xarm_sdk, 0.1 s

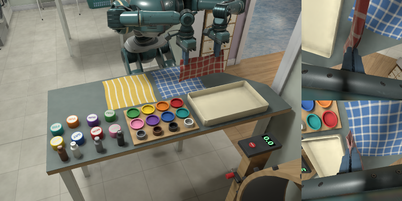R 493 -68 183, 11 -2 -99, -99 9 -11, 2. L 505 107 182, 10 -2 -99, -99 8 -10, 2. Base. Camera 1304 -638 822, -67 32 -67, 44 90 -2
right.set_servo_cartesian([493.0, -67.7, 183.4, -173.6, -0.5, -95.0])
right.set_gripper_position(19)
left.set_servo_cartesian([505.4, 106.9, 182.1, -174.1, -0.4, -94.9])
left.set_gripper_position(19)
base.move(0.0, 0.0, 0.0)

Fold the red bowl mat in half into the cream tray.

right.set_servo_cartesian([517.1, -53.1, 184.3, -170.2, -0.5, -96.5])
right.set_gripper_position(0)
left.set_servo_cartesian([533.2, 121.8, 182.3, -170.9, -0.1, -96.7])
left.set_gripper_position(17)
base.move(-0.1, 0.0, 0.0)
